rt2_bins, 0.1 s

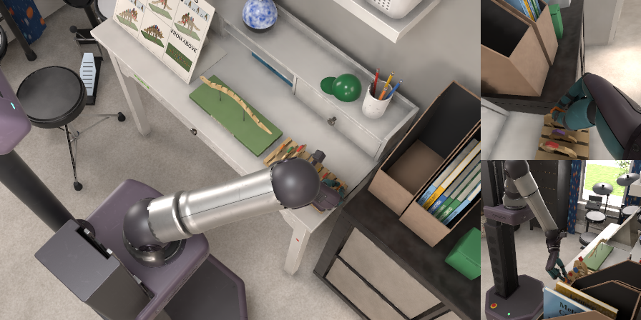R 534 -238 121, 72 -4 -70, -20 -97 -15, 0, tips 15 37 125, 16 54 126, 6 44 74, -10 40 66, -22 39 60. Base. Camera -90 -402 1509, 33 29 -90, 64 -77 -1

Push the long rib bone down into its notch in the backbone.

0 127 128 132 128 128 128 255 129 131 127 129 124 127 128 128 126 128 128 126 129 128 126 128 128 128
